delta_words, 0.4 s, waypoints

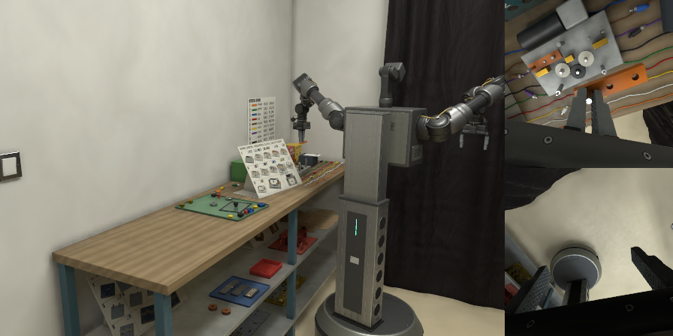R 1214 356 2267, 0 100 0, 72 0 -69, 110. L 330 389 2780, 0 100 -1, 89 0 45, 9. Base. Camera 612, 0 20 98, 100 0 0

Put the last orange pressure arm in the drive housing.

R near 1 L left 51 down 95 away 19 tipaway 1 ccw 3 close 9 B500500500
